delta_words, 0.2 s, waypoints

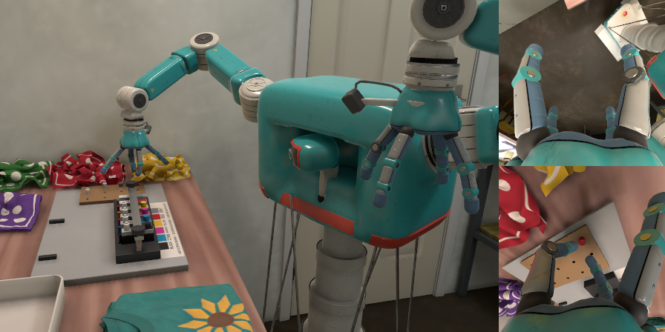R -326 414 1239, 0 100 1, 53 1 -85, 21, tips 0 -17 123, 96 0 109, 0 17 123, -96 0 109. L 216 187 524, 0 100 -1, -64 1 77, 126, tips 0 73 123, 73 0 123, 0 -73 123, -73 0 123. Base. Camera 488, 1 30 95, 100 -3 0

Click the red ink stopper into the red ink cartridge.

R down 14 away 1 cw 2 close 1i500500500m500500500r500500500 L right 0
